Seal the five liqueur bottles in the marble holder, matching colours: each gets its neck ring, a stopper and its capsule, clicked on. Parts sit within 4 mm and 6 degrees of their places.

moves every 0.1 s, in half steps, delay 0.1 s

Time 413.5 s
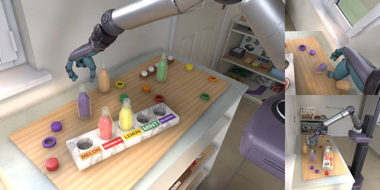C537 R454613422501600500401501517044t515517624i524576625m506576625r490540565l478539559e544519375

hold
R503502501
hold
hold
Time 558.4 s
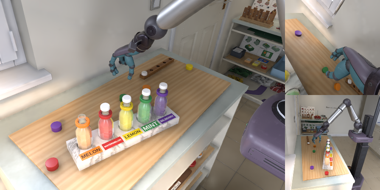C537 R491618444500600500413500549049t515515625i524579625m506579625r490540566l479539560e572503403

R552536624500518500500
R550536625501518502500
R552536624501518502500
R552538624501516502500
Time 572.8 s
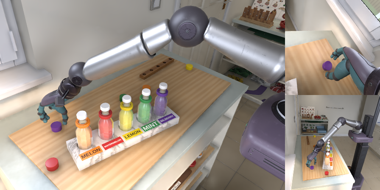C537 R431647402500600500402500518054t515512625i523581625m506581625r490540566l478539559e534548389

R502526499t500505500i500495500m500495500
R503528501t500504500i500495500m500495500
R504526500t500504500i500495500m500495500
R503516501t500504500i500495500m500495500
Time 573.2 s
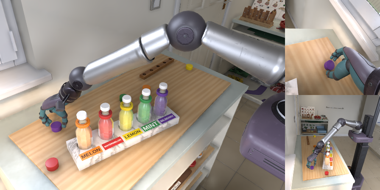C537 R431652402500600500402500518042t515518624i523574625m506574626r490540566l478539559e533551389

Rt500504500i500495500m500495500
Rt500504500i500495500m500495500
R504500500t500504500i500495500m500495500
Rt500501500i500499500m500499500
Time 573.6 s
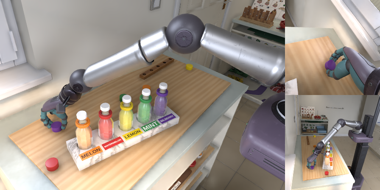C537 R431653402500600500402500518034t515520625i523569626m506569626r490540566l478539559e532552389

Rt500509498i500497499m500497498r500500499
Rt501516496i499494498m500494497r500500497l501500497
Rt501520495i499492498m500491497
R502498499t501518496i499491498r500500497
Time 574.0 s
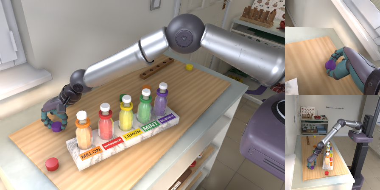C537 R431653402500600500402500518032t515522624i524569625m506569625r490540563l479539557e532552389

Ri499490498m500490497r500500497l501500498
Rt502518496r500500497l500500498
R505486502i499491498r500500497l500500498
R510466501m499491497r500500497l500500498
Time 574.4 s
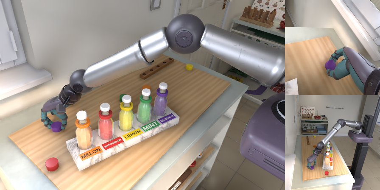C537 R431653402500600500402500518032t515522624i524568625m507569625r491540560l479539554e532552389

R526440506500504500500
R551422513500506500500r500501498l500501498
R578416520500510500500
R599420524500512500500
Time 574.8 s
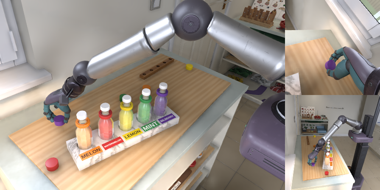C537 R438642404500600500402500521031t515522624i524568625m506569625r491540558l479540552e537538389

R612426526500514500500r499501499l500501499
R617432528500516500500
R618434530499516498500
R621436530499516498500r500501499l500501499
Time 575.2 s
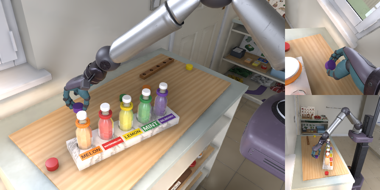C537 R457630408499600500404499529031t515522624i524568625m506569625r490541557l478541551e548518387

R621436530499516498500
R620438529499516498500
R620440529502514499500
R620440529502514499500
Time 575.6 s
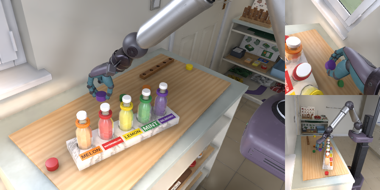C537 R477619413499600500408500538031t515522624i524568625m506569625r490542556l478542551e561503385

R621442528500516500500
R621444528499516498500
R624448528499516498500
R624452528499516498500
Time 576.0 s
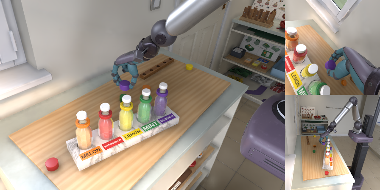C537 R498610418500600500411499546031t515522624i524568625m506569625r490542556l478542551e577492382

R626458528499516498500
R628466527500514500500
R617484524500514500500
R600504519500512500500
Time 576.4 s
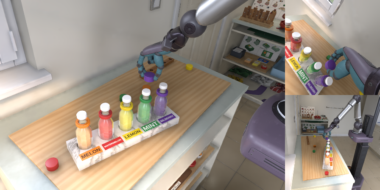C537 R517604422499600500415499553031t515522624i524568625m506569625r490542556l478542551e590487380

R571522512499508498500
R542532509t503519496r500501500
R518530504
hold
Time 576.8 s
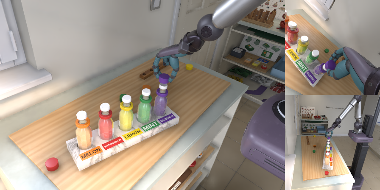C537 R528607424500600500418500557031t516522624i524569625m506569625r490542556l478542551e597485381

hold
hold
hold
R503500501
R503504501
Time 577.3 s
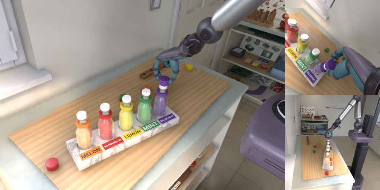C537 R528609424500600500418500557031t516522624i524569625m506569625r490543556l478542551e595486382

R503508501
R502512499
R502512499
R502512499
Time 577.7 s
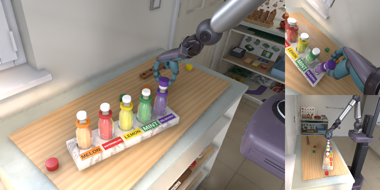C537 R528611424500600500418500557031t516522624i524569625m506569625r490543556l478542551e594486383

R503512501
R504514500i498490497
R504514500
R503514501
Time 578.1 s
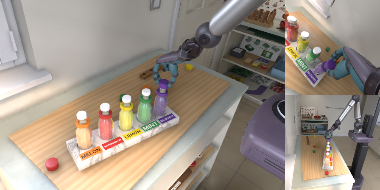C537 R528614424500600500418500557031t516522624i523569625m506568625r490543556l478542551e592487384

R503510501
hold
hold
Rt501518496i499491498m500493498
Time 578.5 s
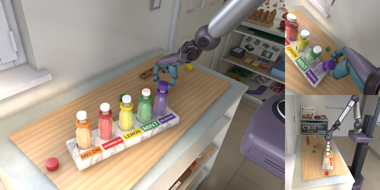C537 R528615424500600500418500557031t516522624i523569625m506568625r490543556l478542551e590488385

Rt500509498i499496499m500496499
R502496499t500499500i500501500m500501500
R502494499t500497500i500502500m500502500
R502488499t500496500i500504500m500504500
R504474500t500489500i500512500m500512500r500499502l500499502
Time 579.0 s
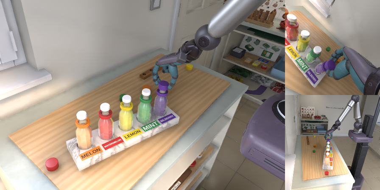C537 R528614424500600500418500557037t516519624i523571625m506571625r490543556l478542551e591488384

R503460501t499491500m500512500r500499504l500499503
R493462508t499494500m500508500r500497505l501498506
R482476517r500499506l500499503
R471490526
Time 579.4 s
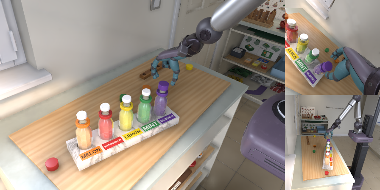C537 R527609425500600500418500557056t515511624i523582625m506582625r490540561l478540556e595486383

R467500530r500501503l500500502
R471506526r500500502
R480512518r500500502
R492520509l500500502
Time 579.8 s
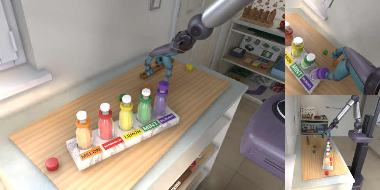C537 R522609430500600500418501557057t515511624i523582625m506582625r490541565l478540557e591488386

R498528504
R503530501
R504530500t500502500l501499501
R506530499t500503500
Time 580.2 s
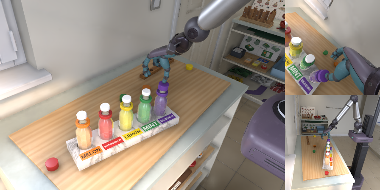C537 R520611430500600499418501557059t515508624i523582625m506582625r490541566l478540559e588489388

Rt500504500
Rt500505501
hold
Rt500506501
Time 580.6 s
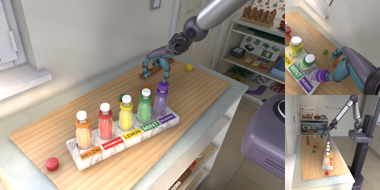C537 R520612430502600498418502557059t515509624i523582625m506582625r490541566l479539560e588489389

hold
R508516498505500504500t501506501
R506492499t501507501
R512474509505502504500
R518460529505506504500t500505501
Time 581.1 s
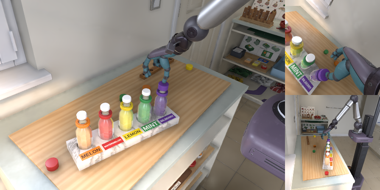C537 R521611430502600499418502558053t515514625i523582625m506582625r490541566l479539560e590489387

R536462555502512503500t500499500
R549482583502516503500t500496500
R561506603501520502500
R567524614500522500500
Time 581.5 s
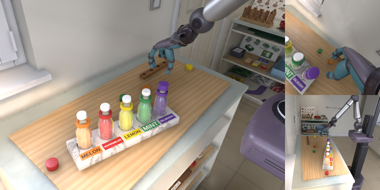C537 R528607443500600500423500564055t515513625i523582625m506582625r490541566l479539560e596488391

R569532617500524500500
R569536617500524500500
R568538616501524502500
R568540616501524502500
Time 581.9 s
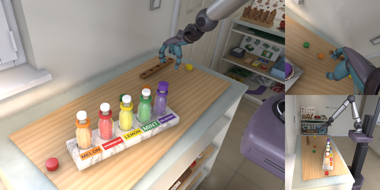C537 R539613463500600499433500574055t515512625i523582625m506582625r490541566l479539560e598493404

R568540616502524499500
R570540615502524499500
R568540616502524499500
R568540616500524500500
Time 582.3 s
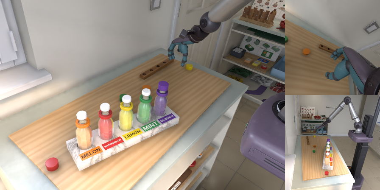C537 R551620483500600500444500583055t515512625i523582625m506582625r490541566l479539560e600499416

R568540616500524500500
R567540614501522502500
R567542614503522501500
R566544612502522499500
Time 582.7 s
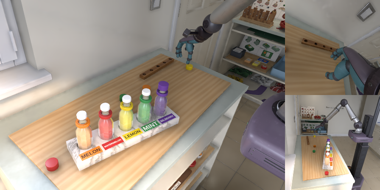C537 R561626501500600499455501589056t515512625i523582625m506582625r490541566l479539560e602506425

R566546612502524499500
R565550610502524499500
R559556600503522501500
R548562581503518501500
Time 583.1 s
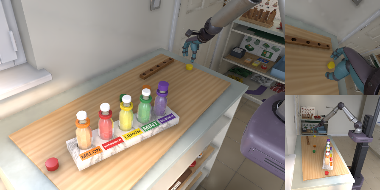C537 R573636522500600500469500595056t515512625i523582625m506582625r490541566l479539560e604521438

R534562556500512500500
R519554530
R510536513
R504518502
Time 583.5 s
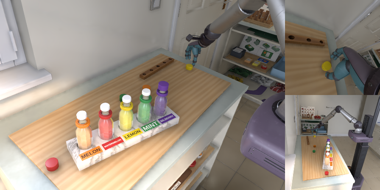C537 R578646530500600499474501597056t515512625i523582625m506582625r490541566l479539560e605531444

hold
hold
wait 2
R500498496
R497498495
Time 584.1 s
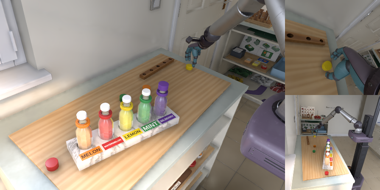C537 R578647530500600499474501597056t515512625i523582625m506582625r490541566l479539560e605532444

hold
hold
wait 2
R501506497t500505500i500495500m500495500
R501516497
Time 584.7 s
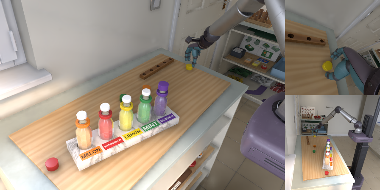C537 R577647530500600500474501597055t515512625i523582625m506582625r490541566l479539560e604532444

R502526499i500495500m500495500
R502528499t500504500i500495500m501495500
R501526497t499504500i500495500m501495500
R501518497503500501500t499504500i500495500m500495500
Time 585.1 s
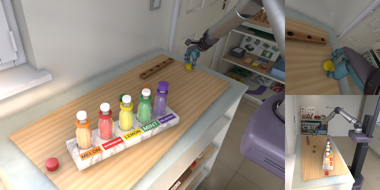C537 R577651530500600499474501597043t516518625i523575625m506575625r490541566l479539560e604535446

Rt500505500i500495500m500495500
Rt500505500i500495500m500495500
R501500497t500506500i500495500m500495500
Rt500504499i500499500m500498499
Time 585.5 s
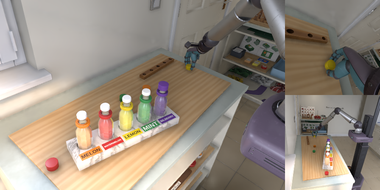C537 R577653530500600501474499597034t515521625i523570625m507570626r490541566l479539560e604536446

Rt501512497i500496499m500496498r500500498l500500498
Rt502519495i499493498m499493497r500500497
Rt502520495i499491498m499491497l501500497
Ri499490498m500490497r500500497
Rm500490497r500500497l501501497
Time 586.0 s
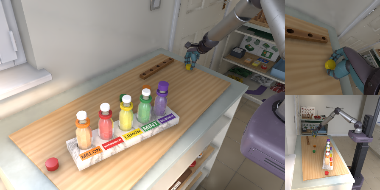C537 R577653530500600501474499597031t515524624i524570625m506569625r490541563l479539557e604536446

hold
R500486496r500500497l500500498
R497466490l500500498
R485444474500496500500m500491497r499501497l500500498
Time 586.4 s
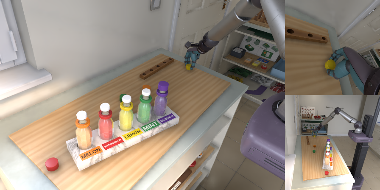C537 R577651530500600500474500597031t515523624i524569625m506569625r491540559l479540554e604535445

R469432449500490500500
R451430422500484500500l500501498
R441436405500480500500
R434446395500478500500r500501499
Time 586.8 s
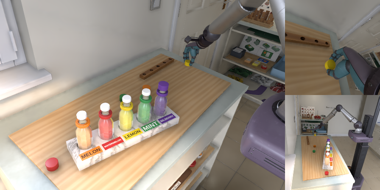C537 R570640519500600501467499594031t515523624i524569625m506569625r490541557l479541552e602522438

R431452390499476498500
R431456387499476498500
R431458387498476501500r500501499l500501500
R431460387498476501500
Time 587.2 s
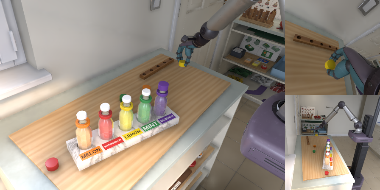C537 R558632500500600501454499589031t515523624i524569625m506569625r490542557l478541551e599511429

R431460387498476501500
R430460388500476500500
R430460388500476500500
R432460389500476500500
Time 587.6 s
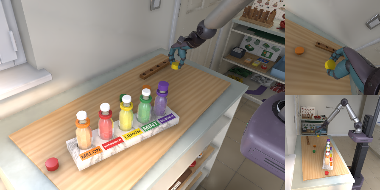C537 R546626481500600501442499581031t515523624i524569625m506569625r490543556l478542551e595502418

R432460389498476501500
R432462389498476501500
R431462387497476499500
R431462387499476498500
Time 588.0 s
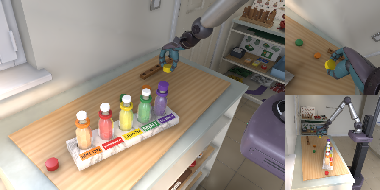C537 R534619462500600500431500572031t515523624i524569625m506569625r490543556l478542551e592496407

R431460387500476500500
R432460389500476500500
R432460389498476501500
R432462389498476501500
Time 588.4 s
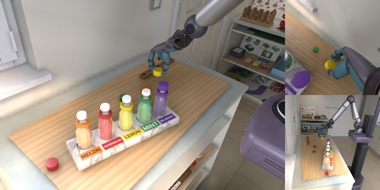C537 R521612443500600500421500561031t515523624i524569625m506569625r490543556l478542551e588491395

R432462389500476500500
R433464386500476500500
R433464386500476500500
R433468386498476501500
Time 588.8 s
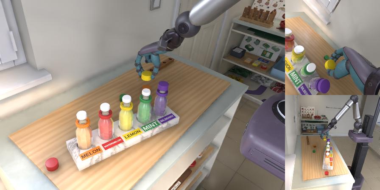C537 R509606424500600501413500549031t515523624i524569625m506569625r490543556l478542551e586489384

R434474388498476501500
R442488397498478501500
R451506413500482500500t502519495i498490497
R467522438500488500500
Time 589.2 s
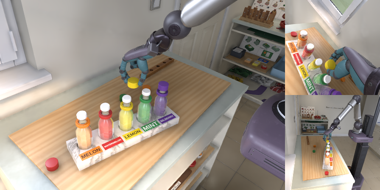C537 R498604406500600500407500538031t515523624i524569625m506569625r490543556l478542551e583489377

R482532464
R494528485
hold
hold
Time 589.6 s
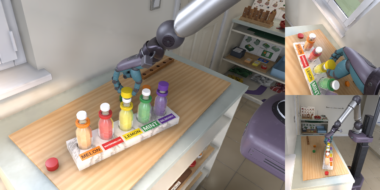C537 R495609401500600500406500535031t515523624i523569625m506569625r490543556l478542551e578491375

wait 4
R505500502
hold
hold
hold
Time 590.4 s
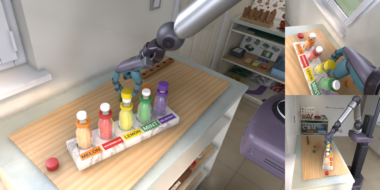C537 R496609401500600500406500535031t515523624i523569625m506569625r490543556l478542551e578491376

hold
R504502502
R502504503
R502508503
R504510502
